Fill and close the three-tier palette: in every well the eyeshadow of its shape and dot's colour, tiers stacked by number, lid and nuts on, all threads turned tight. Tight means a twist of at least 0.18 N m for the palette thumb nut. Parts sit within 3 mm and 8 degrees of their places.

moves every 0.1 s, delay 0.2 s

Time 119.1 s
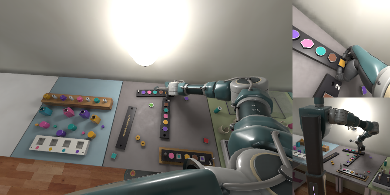C559 R536684371500600500503500600021t517522606i517572608m506544570r490540562l478540556e585585302

Rr500500502l500500502
Rm500500501r500500502
R500498499r500500502
R500492498500499500500
R504485497500498500500
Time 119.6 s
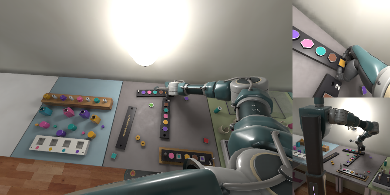C559 R536684371500600500503500600021t517522606i517573608m506544574r490540565l478539560e585585302

R518482493500494500500
R534484487500490500500e530478485
R547490483500486500500e534477479
R552495481500485500500e532480476
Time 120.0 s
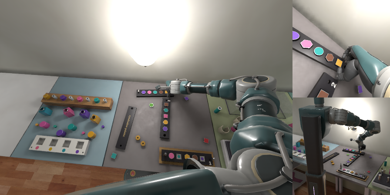C559 R542678369500600500498500600021t517522606i517573608m506544574r490540566l478539560e594579298

R553500480500485500500e527483477
R550504481500485500500
R538509486500486500500
R524513491500487500500
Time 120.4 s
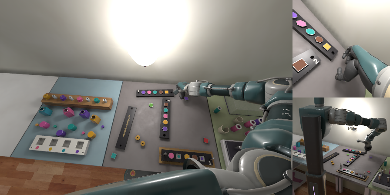C559 R562677362500600501477499597021t517522606i517573608m506544574r490540566l478539560e604571289

R509512495500491500500
R502508497500496500500
hold
R499500499500500500500
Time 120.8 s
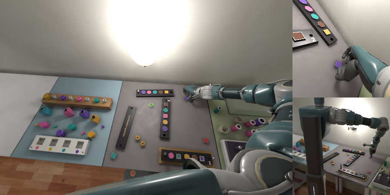C559 R571682359500600501462499592021t517522606i517573608m506544574r490540566l478539560e605572289

hold
R499499499
hold
hold
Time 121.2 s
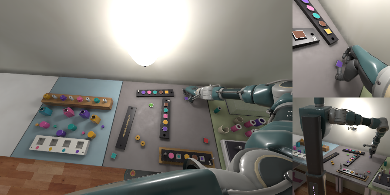C559 R571682359500600501461499592021t517522606i517573608m506544574r490540566l478539560e605572289

R500502499
R499505500
R499509500
R499511500t500503500i500497500
R499510499t501508500i501491500
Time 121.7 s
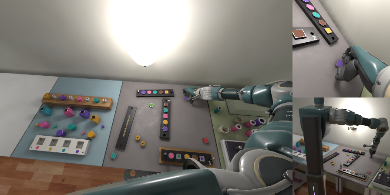C559 R571684359500600501462499592021t517522606i517573608m506544574r490540566l478539560e604574289

R499507499i500495499
Rt500502499m500500499r500500499l501500499
R499501498t500503499i500497498m500500497r500500497l501500497
Rt500504498i501495498
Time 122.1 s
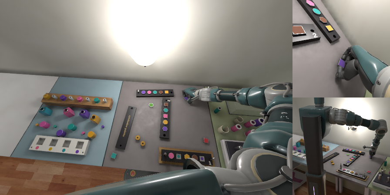C559 R571688360500600500462499592012t517528607i517567608m506544574r490540566l478539560e603577289

Rm500500497r500500497
Rt501505498i501495498m500500497r500500497l501500497
Rm500500497
R500498499m500500497r500500497
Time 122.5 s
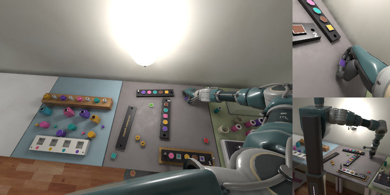C559 R571688360500600501462499592011t517529606i518566607m506544571r490540563l479539557e603577289

R500493499t500505498i501494498m500500497r500501497l500500498
R499485498501498501500
R499474492503492503500m500500497r500501497l500501498
R501468482505486505500
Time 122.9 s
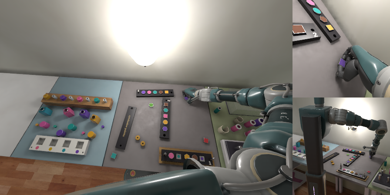C559 R571686360500600501461499592011t518529606i518566607m506544567r490540559l479539554e604575289

R502471468508478506500m500500497r500501498
R502479455510472507500m500501498l500501499
R503488448511466505500
R503493447511463503500m500501499r499501499l500501499
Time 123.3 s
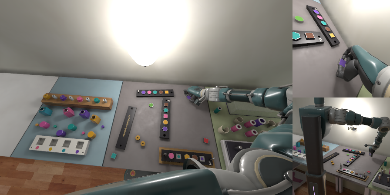C559 R572675351492599509441488580011t518529606i518566607m506544564r490541557l479540552e613568277

R501497448509461500500
R501499448507461497500
R501500448506461494500
R502501447504461493500
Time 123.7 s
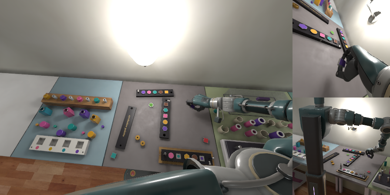C559 R572672331484597517410478538012t518529606i518566607m506545563r490542556l478541551e617565270

R501501448502461492500
R501502449501461491500
R501502449500461490500
R501502449498461490500
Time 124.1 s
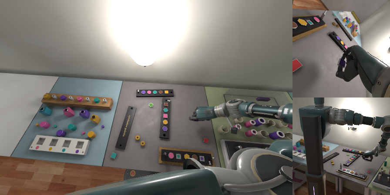C559 R573673310485598514402488484012t518529606i518566607m506545563r490542556l478541551e619562266

R501502449497461491500
R501503449497461492500
R502503449498460493500
R501503450497461494500
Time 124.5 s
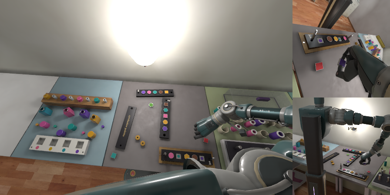C559 R574674292491599508419498441012t518529606i518566607m506545563r490542556l478541551e619560265

R501505452497463495500
R500508456498467496500e497511505
R500511468499474498500e495513508
R500513482499481499500
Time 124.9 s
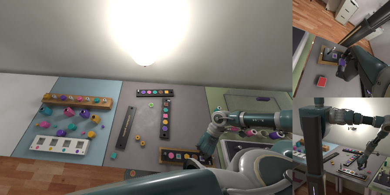C559 R575676269498600502468501405012t518529606i518566607m506545563r490542556l478541551e619563267

R499511494499489500500
R499507498499495500500
hold
hold
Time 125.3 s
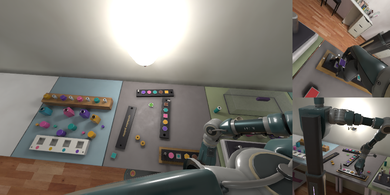C559 R575681262499600500491500400012t518529606i518566607m506545563r490542556l478541551e617567271

R499500499
R499500499
hold
hold
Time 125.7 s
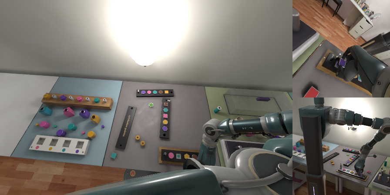C559 R575681262499600500491500400012t518529606i518566607m506545563r490542556l478541551e616567271

hold
R499501500
R499504502
R499506502
R500506500t500504499i500495499r500501500
R500505499t500501500i500498500r500501500
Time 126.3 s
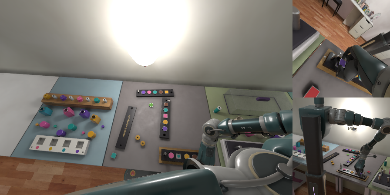C559 R575683263499600500491500400012t518529606i518566607m506545563r490542556l478541551e616568272

R499504499t500499500i500501500r500499500
R499502499t500498500r500499500
Rt500498500i500502499
Rt500497500i500503499
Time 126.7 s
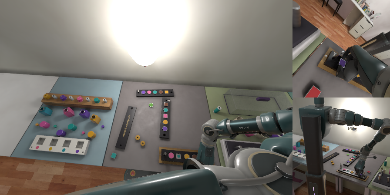C559 R575684263499600500491500400013t517528606i517567608m506545563r490542556l478541551e615569273

Rt499495500i499505500m500499502r500500501l500499501
Rm500499506r500498503l501498503
Rt499497500m500498507r500499506l500498505
Rm500499507r500499504
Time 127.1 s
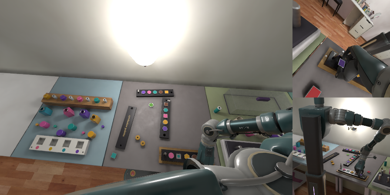C559 R575684263499600500491500400020t517523606i517571607m506544565r490541557l478540552e615569273

Rm500500506r500500503
Rr500500502l501500502
Rr500500502
Rr500500502l501500502
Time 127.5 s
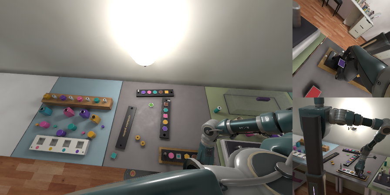C559 R575684263499600500491500400021t516522606i517572607m506543573r490540562l478539556e615569273

Rm500500501r500500502
R499498499r500500502l500500502
R499492499501501499500r500500502
R498483499
R496469499500503500500
R491458499500507502500
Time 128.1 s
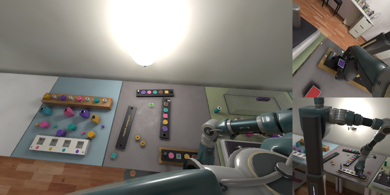C559 R575682263500600501490501400021t516522606i517572607m506543574r490540565l478539559e616567271

R477457500500511505500
R462464500499514507500
R451477501498518511500
R446487502497521514500
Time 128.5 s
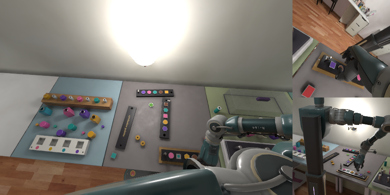C559 R569667263495600501480500402021t516522606i517572607m506543574r490540566l478539559e621560262

R445493502496522517500
R444494501495522518500
R444495501494522517500
R444495500492522516500e492514517
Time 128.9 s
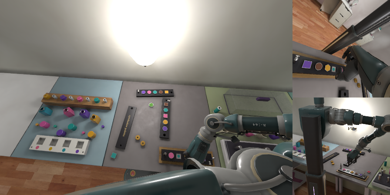C559 R547661264475597500454488412021t516522606i517572607m506543574r490540566l478539559e620562264

R443496501491522514500
R443497502491521511500
R442499500491521506500
R442500500490521502500
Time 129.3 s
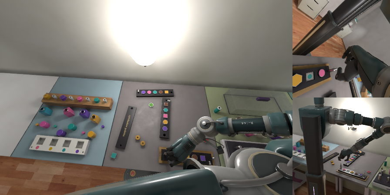C559 R524658265456590499434467432021t516522606i517572607m506543574r490540566l478539559e616569272

R440502500490521497500
R439503501491521493500
R438503501492521489500
R438504502492521486500e425513568
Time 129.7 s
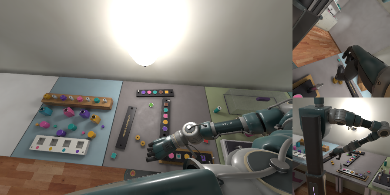C559 R500659265456590499418459459021t516522606i517572607m506543574r490540566l478539559e604580287

R439506502494521483500
R441508500495522482500
R442510499497522482500e410520526
R444516499498522484500e416523511
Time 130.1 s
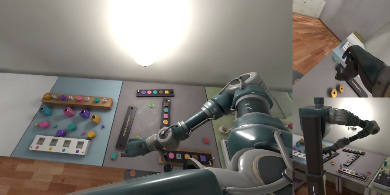C559 R477661266475597499404475490021t516522606i517572607m506543574r490540566l478539559e570586310

R454529499499520487500e433529496
R467540500500517490500e459538481
R483540499501512494500e487540474
R494533499501509497500e501532477
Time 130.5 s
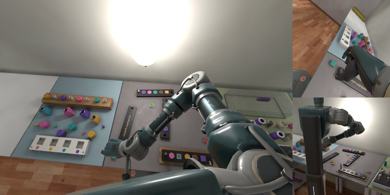C559 R458670266496600500402496519021t516522606i517572607m506543574r490540566l478539559e543598310

R500521500e506521484
R500511500e507512490
R499504500500501501500e505505495
Re502502498
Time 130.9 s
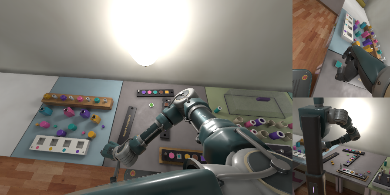C559 R455682266500600500405500530021t516522606i517572607m506543574r490540566l478539559e543608303

hold
hold
hold
R500502499
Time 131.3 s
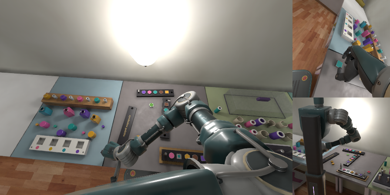C559 R455683266500600500405500531021t516522606i517572607m506543574r490540566l478539559e544608302

R500505499
R500510499
R499512499t500502500i500498500
R499511499t501508500i501492500
R499508499t501509501i501493501
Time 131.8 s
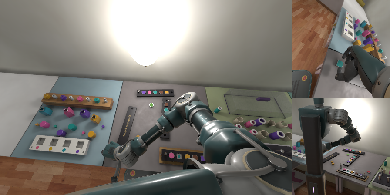C559 R455685266500600500405500531021t516522606i517572607m506543574r490540566l478539559e544610301

Rt500502500i500498500m500500499r500500499l500500499
Rt500495500i500499500m500501500r500500501l501500500
Rt500497499i501497499m500500499r500500499
Rt500502499i501494498m500500497r500500498l500501498
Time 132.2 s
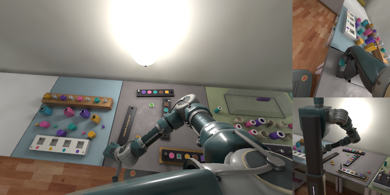C559 R455688266500600500405500531013t517527607i517567608m506543574r490540565l478539559e544611300

Rt500506498i501494497r500500497l501500497
Ri500495498m500500497r500500497
R499499499t501506498i501494498m500500497r500500497l501501498
R499493499m500500497r500500497l500500498
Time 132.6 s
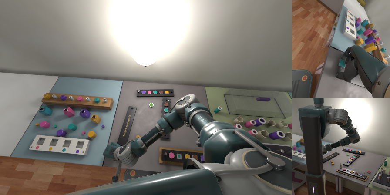C559 R455688266500600500405500531012t517526606i518564607m506544571r490540563l479539557e544611300

R499484499m500500497r500500497l500500498
R500471500501502500500m500500497r500500497l500500498e500488510
R503460500501504499500e502486512
R512455500500508499500t499504498m500500497r500501497l500501498e510488509
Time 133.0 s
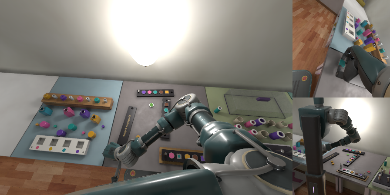C559 R455684266500600500405500531011t518528606i518565608m506544568r490540560l479539555e544609302

R523457499500513500500e521493504
R537469498500517500500e533500495
R548483498500520500500m500501498r499501499l500501499e542505487
R554495498500521499500e548506481
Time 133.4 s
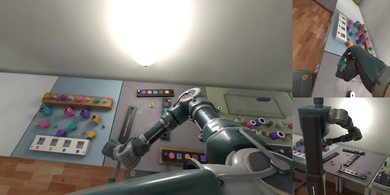C559 R462666266499600501410499544011t518528606i518565608m506544564r490541557l479540552e552606304

R555499498500522499500e549504477
R554501498500522499500r500502499l500501499e549501475
R554501497500522500500e549497474
R554501498501521500500e548492473
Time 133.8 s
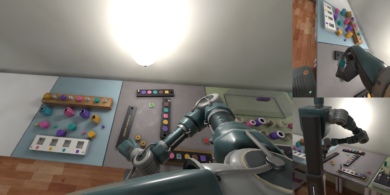C559 R483663266500600500427500569012t518528606i518565608m506545563r490542557l478541552e572607295

R554501498501521499500e547488473
R554501498500522499500e545483472
R554500498500522499500e544479472
R554500498500522500500e545474466
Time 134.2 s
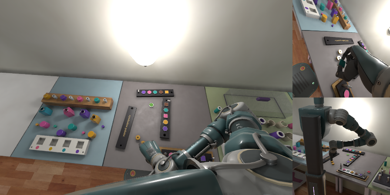C559 R506664266500600501451499587012t518528606i518565608m506545563r490543556l478542551e591603284

R554501498500521500500e544470463
R554504498500521499500
R551509498500521499500
R541522499500519499500
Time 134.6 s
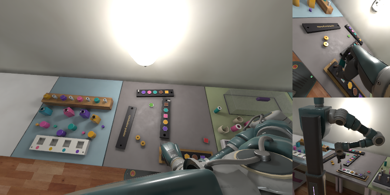C559 R528664266499600500480500598012t518528606i518565608m506545563r490543556l478542551e608591271

R530533499500515500500
R516535499500510500500e495510500
R505528499500506499500
R499518500500503499500
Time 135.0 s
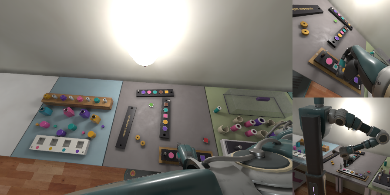C559 R544674266499600500505500600012t518528606i518565608m506545563r490543556l478542551e611589266

R499509500
hold
hold
R499500499
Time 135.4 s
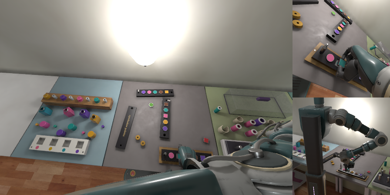C559 R545680266500600500509500600012t518528606i518565608m506545563r490543556l478542551e609592267

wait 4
R498502501
R497504502500501500500
R497505502
R498506501t499503499i501494498
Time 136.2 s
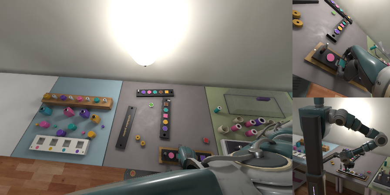C559 R545681266500600500509500600012t518528606i518565608m506545563r490543556l478542551e608593267

R499506500t499501499i500498499
R500505499t500499500i500501500
Rt500498500
Rt500497500i500502500
